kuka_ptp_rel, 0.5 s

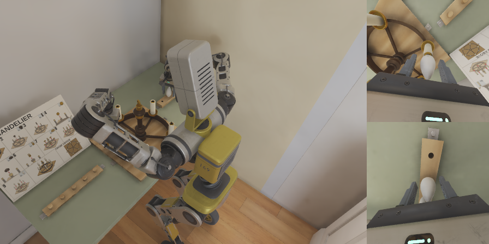R joints 100 59 -116 91 -85 73 -80, 466 -349 53, 0 0 -100, 94 34 0, 56. L joints 140 25 -142 106 -49 61 172, 420 153 186, 0 0 -100, 83 55 0, 56. Torso joints 331. Base. Camera -284 627 1147, 36 -57 -74, -79 -61 8

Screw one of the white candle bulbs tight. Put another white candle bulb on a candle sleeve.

R: PTP_REL {A1 0.07, A2 0.02, A3 0.05, A4 0.03, A5 0.04, A6 0.17, A7 -0.02}
R: GRIP(23.0)
L: PTP_REL {A1 -0.01, A2 0.03, A3 0.06, A4 0.02, A5 -0.04, A6 0.03, A7 -0.20}
L: GRIP(23.0)
